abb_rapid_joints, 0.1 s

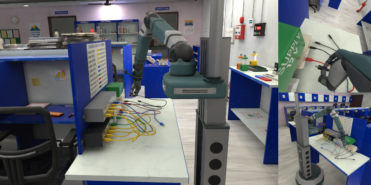R joints 59 52 99 18 60, 368 -442 106, 37 39 -84, -33 -79 -51, 2, tips 18 35 106, 19 59 108, 6 45 62. Torso joints 768. Base. Camera 189 1177 546, 8 -97 -24, -100 -7 -3
MoveAbsJ [59.0,52.3,98.8,17.5,59.8], vmax, fine, tool0;
g_MoveTo 1.9;
Set_thumb [18.1,35.1,106.3];
Set_index [18.6,58.6,107.7];
Set_middle [6.2,45.4,62.3];
Set_torso [768.0];
Set_base [0.0,0.0,0.0];

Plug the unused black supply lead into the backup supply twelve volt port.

MoveAbsJ [59.1,52.3,98.9,17.4,59.7], vmax, fine, tool0;
g_MoveTo 0.0;
Set_thumb [18.0,38.8,104.1];
Set_index [19.3,54.0,105.6];
Set_middle [6.3,45.0,62.6];
Set_base [0.1,0.0,0.0];
